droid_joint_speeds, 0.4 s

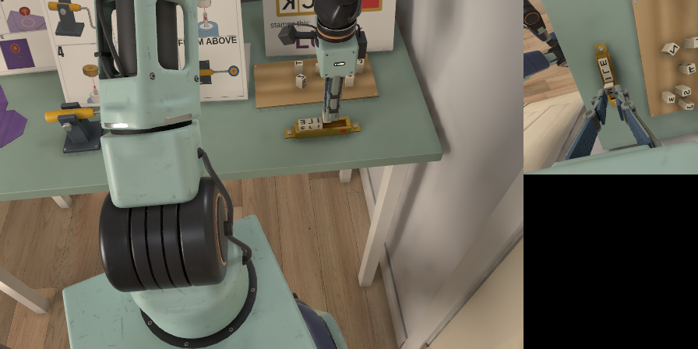R joints 19 41 -38 111 38 41 29, 331 -345 892, 0 0 -100, 95 -32 0, 17. Torso joints 390. Base. Camera -209 -38 1560, 55 -15 -82, -37 -92 -8

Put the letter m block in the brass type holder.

[0.07, 0.08, 0.09, 0.00, 0.07, -0.08, -0.08, 0.93, 0.000, 0.000, 0.000, 0.000]
